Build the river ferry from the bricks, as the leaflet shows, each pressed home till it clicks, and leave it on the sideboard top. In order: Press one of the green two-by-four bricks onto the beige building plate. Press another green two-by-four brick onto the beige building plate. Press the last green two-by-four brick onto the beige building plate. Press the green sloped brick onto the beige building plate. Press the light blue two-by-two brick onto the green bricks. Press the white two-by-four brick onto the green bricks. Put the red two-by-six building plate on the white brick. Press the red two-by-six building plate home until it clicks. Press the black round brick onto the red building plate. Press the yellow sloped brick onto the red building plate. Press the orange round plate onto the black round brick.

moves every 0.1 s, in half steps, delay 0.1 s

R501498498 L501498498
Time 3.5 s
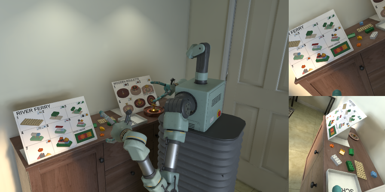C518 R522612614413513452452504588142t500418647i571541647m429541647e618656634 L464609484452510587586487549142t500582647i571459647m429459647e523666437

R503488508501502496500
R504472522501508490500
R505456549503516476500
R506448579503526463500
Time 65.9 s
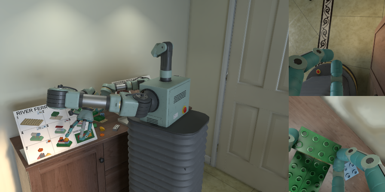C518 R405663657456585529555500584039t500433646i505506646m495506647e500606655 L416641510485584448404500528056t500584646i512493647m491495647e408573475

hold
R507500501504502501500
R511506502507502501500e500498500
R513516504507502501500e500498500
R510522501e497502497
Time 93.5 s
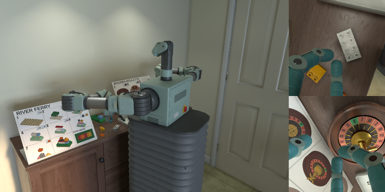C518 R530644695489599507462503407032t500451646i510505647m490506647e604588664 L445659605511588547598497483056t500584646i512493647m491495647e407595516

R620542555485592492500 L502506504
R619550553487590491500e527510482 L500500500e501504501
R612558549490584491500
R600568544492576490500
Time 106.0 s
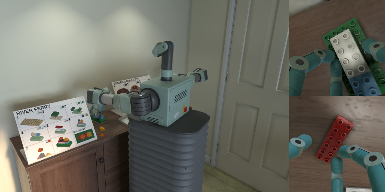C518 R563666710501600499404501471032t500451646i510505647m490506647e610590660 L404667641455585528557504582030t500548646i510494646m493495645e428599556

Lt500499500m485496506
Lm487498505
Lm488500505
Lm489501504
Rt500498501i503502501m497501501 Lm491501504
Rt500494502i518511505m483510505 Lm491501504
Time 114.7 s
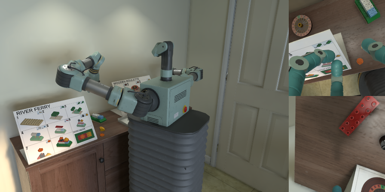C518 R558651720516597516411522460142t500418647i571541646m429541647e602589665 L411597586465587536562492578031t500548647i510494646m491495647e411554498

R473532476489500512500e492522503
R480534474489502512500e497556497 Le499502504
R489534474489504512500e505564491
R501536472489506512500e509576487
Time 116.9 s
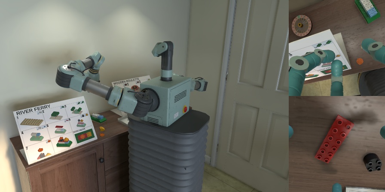C518 R563666710500600500404500471126t500429647i561536647m438536647e610608657 L411597586465587536562492578031t500548647i510494646m491495647e411554498

Rt500506500i490494500m510494500
Rt500505500i490494500m509494500
Rt500506500i490494500m509494500
Rt500507500i490494500m510494500
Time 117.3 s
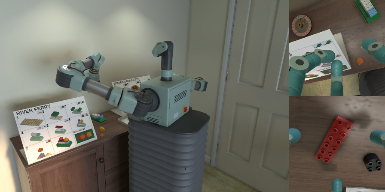C518 R563666710500600500404500471104t500437647i550529647m449529647e610608657 L411597586465587536562492578031t500548647i510494646m491495647e411554498

Rt500508500i490494500m510495500
Rt500508500i490494496m510495499
Rt500509500i490494492m510494494
Rt500509500m510494490
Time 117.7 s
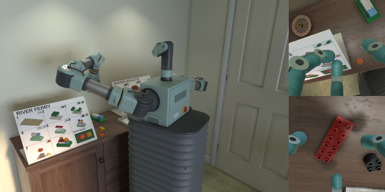C518 R563666710500600500404500471079t500446647i537522645m460523646e610608657 L411597586465587536562492578031t500548647i510494646m491495647e411554498

Rt500508500i496498494m505497494
Rt500511493i497498495m504498494
Rt500512489m502499496
Rt500510492i498499498m502499498
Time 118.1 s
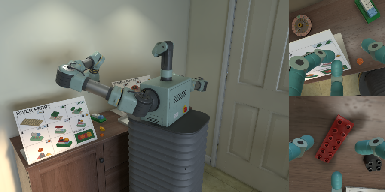C518 R563666710500600500404500471058t500459644i530518636m469518637e610608657 L411597586465587536562492578031t500548647i510494646m491495647e411554498

Rt500508500i490494495m510494494
Rt500498502i500500499m500500499
Rt500500497m499501500
hold
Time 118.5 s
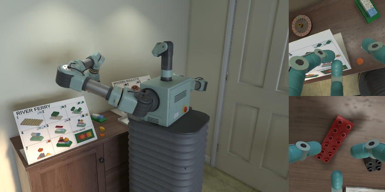C518 R563666710500600500404500471047t500465640i526515633m474515634e610608657 L411597586465587536562492578031t500548647i510494646m491495647e411554498

Rt500501496
hold
hold
R503512497501498501500
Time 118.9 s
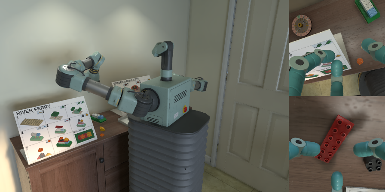C518 R563666710500600500404500471051t500466635i529517634m471517635e610608657 L411597586465587536562492578031t500548647i510494646m491495647e411554498

R504528498
R504542498
R501544499
R501538499
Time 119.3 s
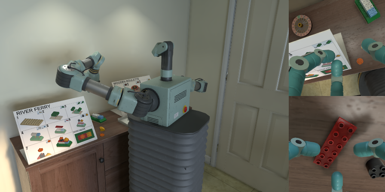C518 R564672710500600500404500470051t500466635i529517634m471517635e610611656 L411597586465587536562492578031t500548647i510494646m491495647e411554498

R501532496
R501522496
R501512496
R501504499
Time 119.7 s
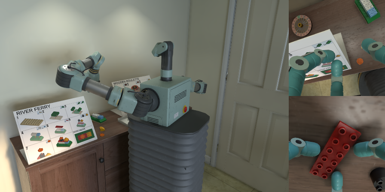C518 R564677710500600500404500470051t500466635i529517634m471517635e610613656 L411597586465587536562492578031t500548647i510494646m491495647e411554498

R501500499
hold
hold
Rt500505498i496498499m503498498
Rm504498498
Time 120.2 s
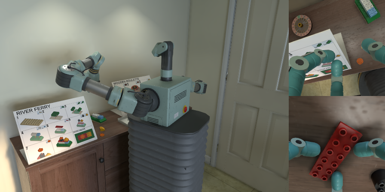C518 R564677710500600500404500470050t500467635i529517634m472517635e609613656 L411597586465587536562492578031t500548647i510494646m491495647e411554498

Ri496498498
Rt500502499i497498499m503498499
Rt500497501i495497499m505497499
hold
Rt500497501i496497500m504497500
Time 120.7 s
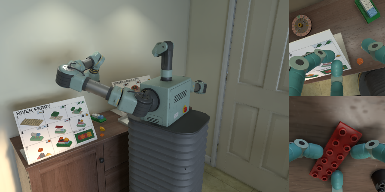C518 R564678710500600500404500470041t500469634i523514633m477514633e609613656 L411597586465587536562492578031t500548647i510494646m491495647e411554498

Ri496497500m504497500
Ri496497500m504497500
Ri496497500m504497500
Ri495497500m504497500
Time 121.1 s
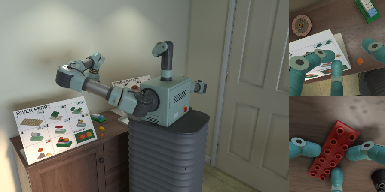C518 R564678710500600500404500470035t500467634i519511633m481511633e609613656 L411597586465587536562492578031t500548647i510494646m491495647e411554498

Ri498499500m505497500
Ri500500499
Rm505497500
Rm505496499
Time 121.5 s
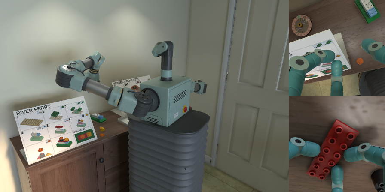C518 R564677710500600500404500470032t500466634i517510633m485510634e609613656 L411597586465587536562492578031t500548647i510494646m491495647e411554498

Ri501500500m505496499
Rm505495499
Rm505495499
Rm505495498
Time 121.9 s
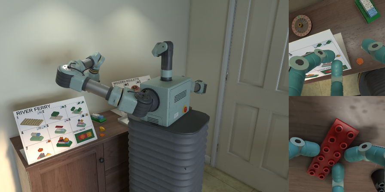C518 R564677710500600500404500470030t500465635i518510632m489509634e609613656 L411597586465587536562492578031t500548647i510494646m491495647e411554498

Rm506495498
Rm506494498
hold
Rt500504498i498499499m502495496
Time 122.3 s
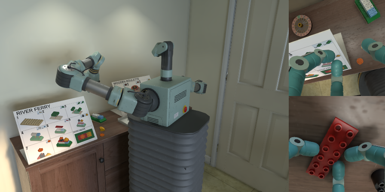C518 R564677710500600500404500470028t500464635i518510632m492508635e609613656 L411597586465587536562492578031t500548647i510494646m491495647e411554498

Rt500507498i496498498m505494494
Rt500507498
hold
hold
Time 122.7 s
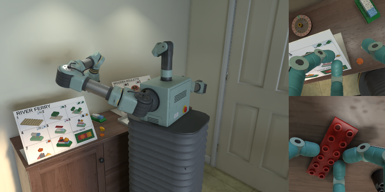C518 R564677710500600500404500471024t500466634i514509631m494508633e609613656 L411597586465587536562492578031t500548647i510494646m491495647e411554498

R500494494
R500492494
R500486494
R500478497
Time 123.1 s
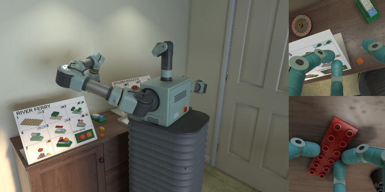C518 R564677710500600500404500471023t500466634i514508630m495508633e610613656 L411597586465587536562492578031t500548647i510494646m491495647e411554498

R500460497
R498438496
R484408488501498501500
R465384479501494501500
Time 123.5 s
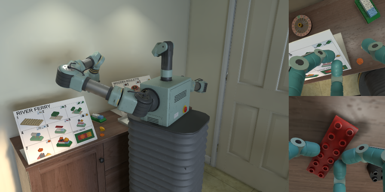C518 R563669709499600500404500470023t500466635i514508630m496507632e610609656 L411597586465587536562492578031t500548647i510494646m491495647e411554498

R434374465506490503500
R407378454507488504500
R382394442510486507500
R368412435509484508500
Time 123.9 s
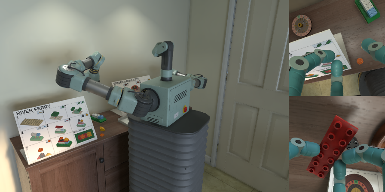C518 R549649704497600504406499465023t500466635i514508630m496507632e608600660 L411597586465587536562492578031t500548647i510494646m491495647e411554498

R359432430512482508500
R354448426512482508500
R350462424512482508500e411352536
R347474422510482509500
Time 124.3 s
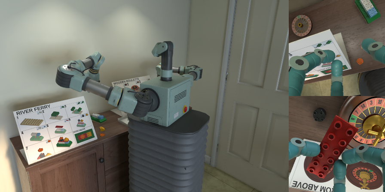C518 R526640693494599511411499455023t500466635i514508630m496507632e598579667 L411597586465587536562492578031t500548647i510494646m491495647e411554498

R343486421510482509500
R341494422510482509500
R352502426510482509500
R368506432510484509500
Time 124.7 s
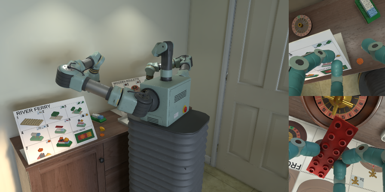C518 R501638682489598517415500447023t500466635i514508630m496507632e576562671 L411597586465587536562492578031t500548647i510494646m491495647e411554498

R395512446507486507500
R423514460506490505500
R455510475
hold
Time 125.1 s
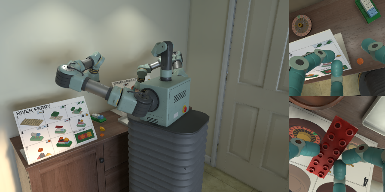C518 R486640675485597520419500442023t500466635i514508630m496507632e561558672 L411597586465587536562492578031t500548647i510494646m491495647e411554498

R494500495500498503500
hold
hold
hold
